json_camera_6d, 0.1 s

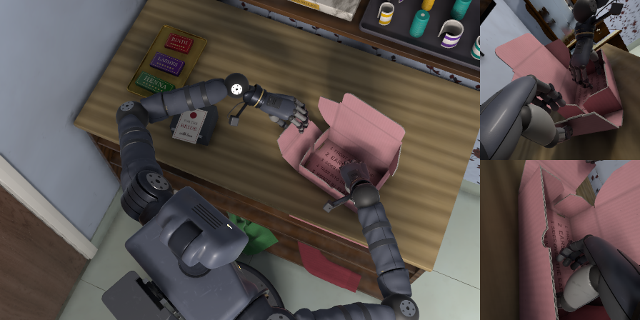R 334 71 1832, 23 30 93, -29 -89 36, 54, tips 15 12 125, 21 81 126, 4 80 125, -12 81 121, -28 83 110. L 162 -96 1810, 48 48 74, -81 -9 58, 33, tips 14 -22 125, 21 -70 126, 4 -70 125, -12 -70 122, -28 -73 109. Base. Camera 1749, -4 -38 -92
{"right": {"position": [0.334, 0.071, 1.832], "rotation": [-0.930, 0.348, 0.115, -0.288, -0.887, 0.361], "gripper": 0.054, "thumb": [0.015, 0.012, 0.125], "index": [0.021, 0.081, 0.126], "middle": [0.004, 0.080, 0.125], "ring": [-0.012, 0.081, 0.121], "little": [-0.028, 0.083, 0.110]}, "left": {"position": [0.162, -0.096, 1.810], "rotation": [-0.347, 0.872, -0.345, -0.807, -0.091, 0.583], "gripper": 0.033, "thumb": [0.014, -0.022, 0.125], "index": [0.021, -0.070, 0.126], "middle": [0.004, -0.070, 0.125], "ring": [-0.012, -0.070, 0.122], "little": [-0.028, -0.073, 0.109]}, "base": [0.000, 0.000, 0.000]}

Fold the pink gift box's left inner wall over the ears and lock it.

{"right": {"position": [0.338, 0.082, 1.852], "rotation": [-0.933, 0.345, 0.106, -0.285, -0.884, 0.371], "gripper": 0.039, "thumb": [0.019, 0.023, 0.124], "index": [0.022, 0.085, 0.126], "middle": [0.004, 0.081, 0.125], "ring": [-0.012, 0.081, 0.121], "little": [-0.028, 0.083, 0.110]}, "left": {"position": [0.181, -0.080, 1.777], "rotation": [-0.353, 0.871, -0.342, -0.804, -0.095, 0.588], "gripper": 0.030, "thumb": [0.015, -0.024, 0.124], "index": [0.021, -0.070, 0.126], "middle": [0.004, -0.070, 0.125], "ring": [-0.012, -0.070, 0.122], "little": [-0.027, -0.073, 0.109]}, "base": [0.000, 0.000, 0.000]}
